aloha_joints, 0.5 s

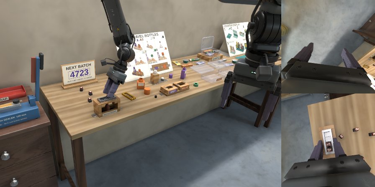R joints -2 81 -99 103 39 -38 -61, 79 -550 105, 33 -34 -88, -71 -70 0, 35. L joints 93 -3 -111 80 -69 7 -29, 459 -60 328, 0 -1 -100, -38 -93 0, 94. Torso joints 642. Base. Camera 990 -262 620, -87 -12 -47, -17 98 5
[1.623, -0.056, -1.946, 1.389, -1.202, 0.117, -0.498, 1.00, -0.043, 1.420, -1.735, 1.792, 0.679, -0.660, -1.064, 0.37, 0.642, 0.000, 0.000, 0.000]

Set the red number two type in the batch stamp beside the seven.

[1.623, -0.057, -1.946, 1.388, -1.202, 0.117, -0.498, 1.00, -0.065, 1.544, -1.743, 1.914, 0.705, -0.652, -1.058, 0.37, 0.642, 0.000, 0.000, 0.000]
